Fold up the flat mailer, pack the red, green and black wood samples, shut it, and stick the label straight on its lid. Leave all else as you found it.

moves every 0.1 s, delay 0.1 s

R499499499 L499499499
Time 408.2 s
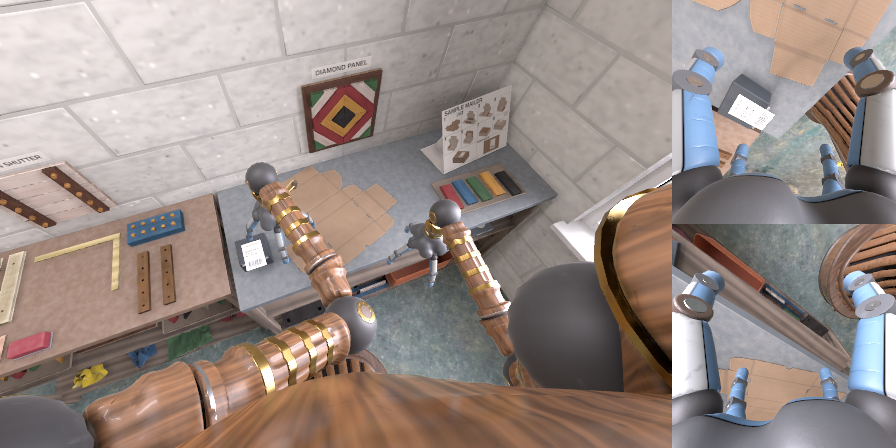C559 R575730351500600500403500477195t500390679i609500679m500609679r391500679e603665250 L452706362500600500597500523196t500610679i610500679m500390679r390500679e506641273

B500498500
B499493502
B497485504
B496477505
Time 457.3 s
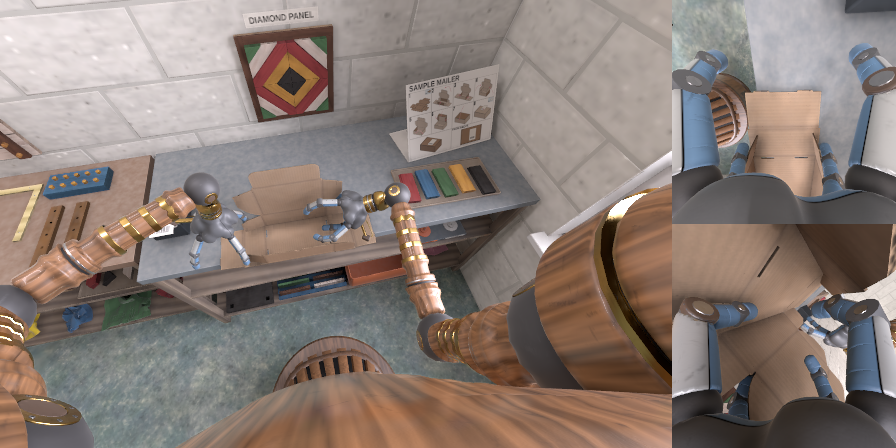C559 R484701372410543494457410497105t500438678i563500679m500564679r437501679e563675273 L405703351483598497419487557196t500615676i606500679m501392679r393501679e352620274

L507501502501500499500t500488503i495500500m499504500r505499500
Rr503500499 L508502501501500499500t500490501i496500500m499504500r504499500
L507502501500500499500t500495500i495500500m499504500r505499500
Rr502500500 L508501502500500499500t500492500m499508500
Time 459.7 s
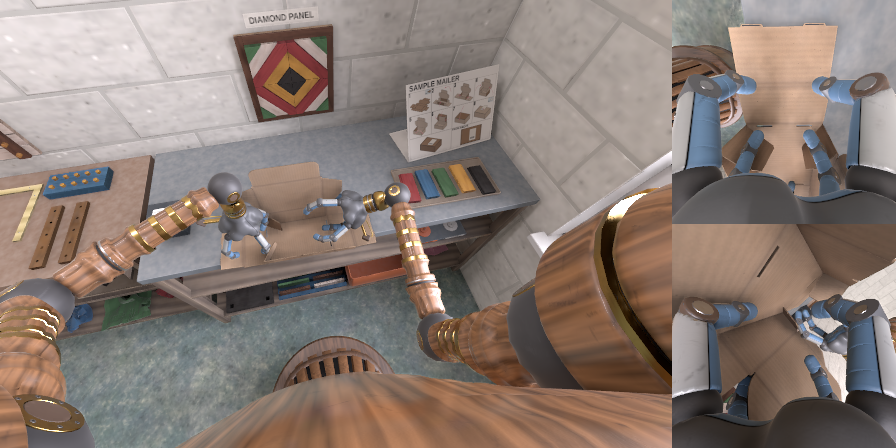C559 R484701372410543494457410497106t500438678i563500679m500564679r435500679e563675274 L428707355495600500418496557107t500565679i564500679m501438679r440501678e361628279

L515500503m499496500
L511500502r495499500
Rt500473500r506499499 L508500501t500499500i499500500m499499501r498500501
L508500502t500495500i495500500m500504500r504501500
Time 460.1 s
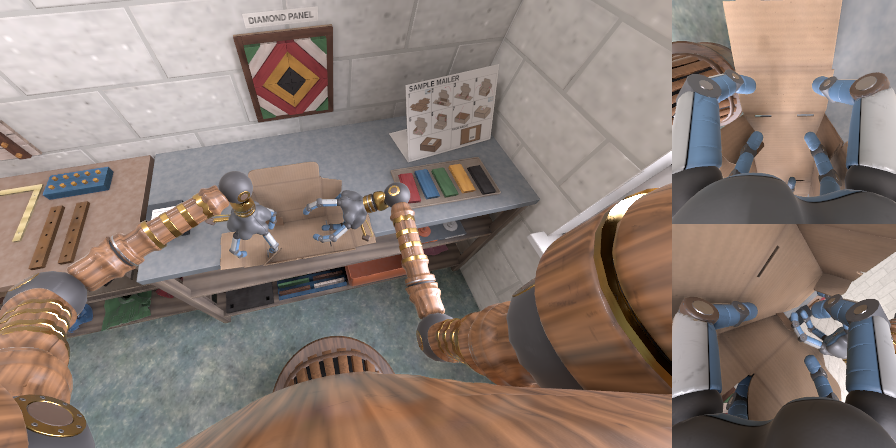C559 R484701372410543494457410497106t500438678i563500679m500564679r435500679e563675273 L433707356494600499418496557110t500565679i564500679m500435679r435499678e364629283

L510500502m500505500r505501500
L500500500t500495500i495500500m500505500r505501500
Rr506499499 L485500497t500496500i496500500m500504500r505501500
L473500495t500495499i493500499m500507499r507501499
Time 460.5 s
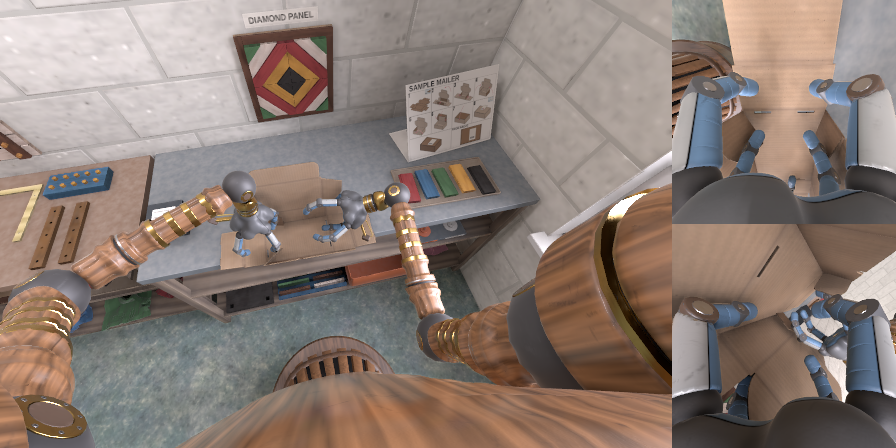C559 R484701372410543494457410497106t500438678i563500679m500564679r436500679e563675273 L434707356494600499418496557100t500560679i560500679m500440679r439499679e365630284

L468500495t500487497i481500496m500518496r518501496
L477500497t500500501i500500501m500499500r500500501
L492500498t500504501i506500501
Lm500491502
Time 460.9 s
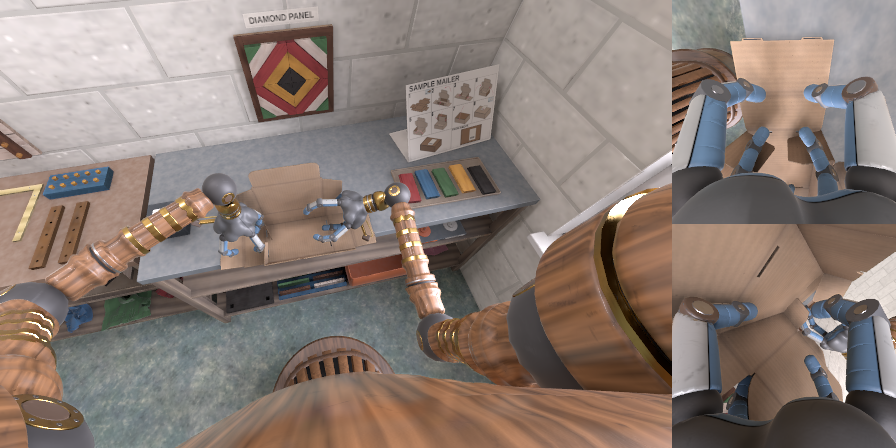C559 R484701372410543494457410497106t500438678i563500679m500564679r436500679e563675273 L423707354495600500418496557080t500551677i548500677m500452677r451500677e359628277

Lm500496501r495500500
Lm500498501r496500500
Lm500498500
hold
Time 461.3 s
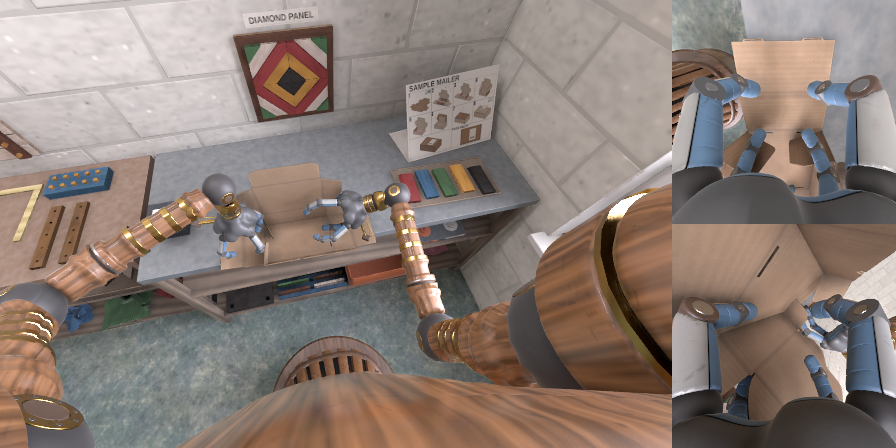C559 R484701372410543494457410497106t500438678i563500679m500564679r436500679e563675273 L423707354494600499418496557095t500557679i557500679m500443679r443500679e359628277

Rr506499500 Lr498500500
L501496501
Rt500474500 L502488500m501500500
L503477500m500501500
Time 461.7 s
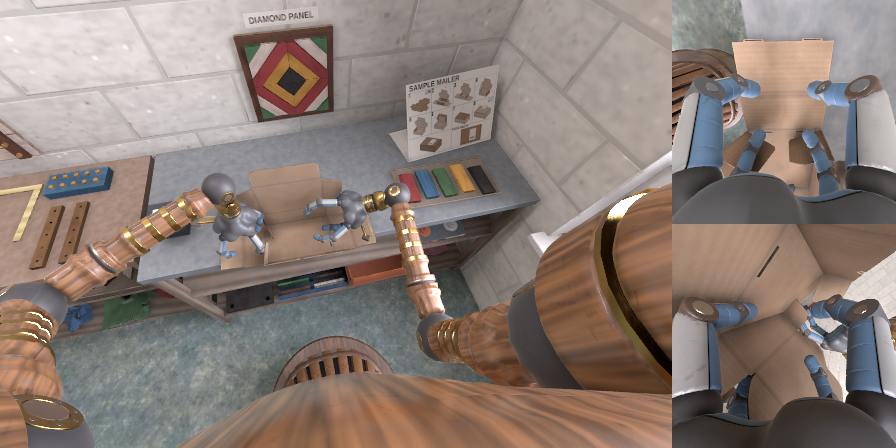C559 R484701372410543494457410497106t500438678i563500679m500564679r437500679e563675273 L423706354494600499418496557096t500557679i557500679m500442679r442500679e359627277

L504467500
L509468500r501500500e497487511
Rr505499499 L519476502500499500500
L527488505
